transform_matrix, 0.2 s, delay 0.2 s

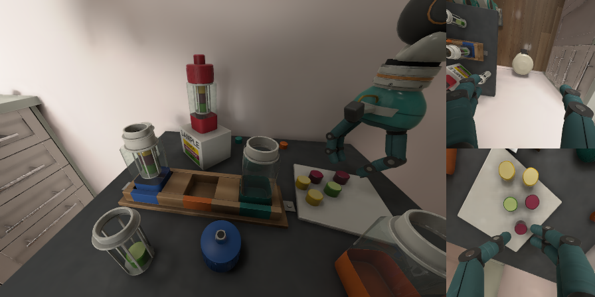R 454 -242 62, 0 1 -100, 90 43 0, 31, tips 0 -25 146, 12 24 147, -12 24 147. L 439 421 317, 1 0 -100, -1 100 0, 126, tips 0 75 145, 12 -74 147, -12 -74 147. Base. Head 4 33. Camera 197 6 254, 84 5 -55, 6 -100 0
right matrix: -0.429 0.903 0.001 0.454 0.903 0.429 0.006 -0.242 0.005 0.003 -1.000 0.062; gripper: 0.031; thumb: 0.000 -0.025 0.146; index: 0.012 0.024 0.147; middle: -0.012 0.024 0.147
left matrix: -1.000 -0.008 0.007 0.439 -0.008 1.000 -0.003 0.421 -0.007 -0.003 -1.000 0.317; gripper: 0.126; thumb: 0.000 0.075 0.145; index: 0.012 -0.074 0.147; middle: -0.012 -0.074 0.147
base: 0.000 0.000 0.000
head: 0.063 0.577

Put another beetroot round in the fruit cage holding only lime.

right matrix: -0.430 0.903 0.001 0.453 0.903 0.430 0.008 -0.242 0.007 0.004 -1.000 0.046; gripper: 0.032; middle: -0.012 0.023 0.147
